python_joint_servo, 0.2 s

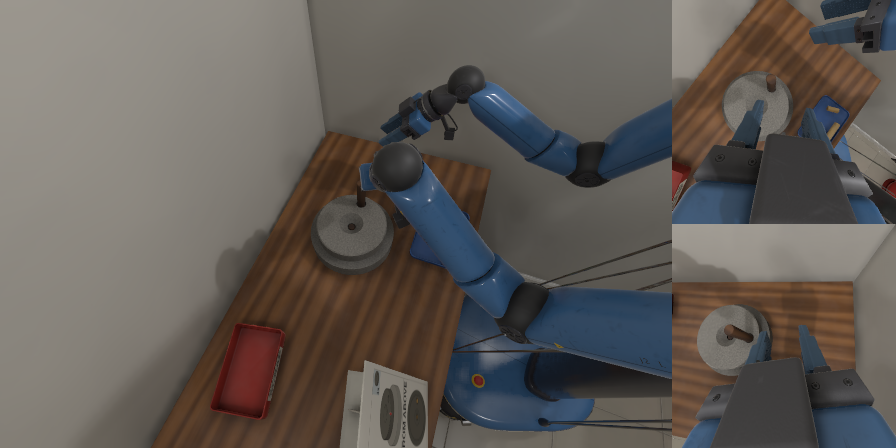R joints -2 16 101 14 -74 -18, 663 -141 252, 66 25 -71, 36 -93 0, 42. L joints -11 24 103 23 -101 -34, 600 31 298, 32 -44 -84, -81 -58 0, 56. Torso joints 754. Base. Camera 428 429 861, 31 -39 -87, -86 -51 -8
right.servo_j([-0.040, 0.282, 1.758, 0.239, -1.294, -0.306])
right.gripper.move(0.042)
left.servo_j([-0.189, 0.422, 1.798, 0.395, -1.766, -0.592])
left.gripper.move(0.056)
torso.move(0.754)
base.move(0.000, 0.000, 0.000)

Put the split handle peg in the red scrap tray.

right.servo_j([-0.041, 0.289, 1.768, 0.237, -1.309, -0.301])
left.servo_j([-0.188, 0.431, 1.805, 0.397, -1.780, -0.586])
torso.move(0.729)
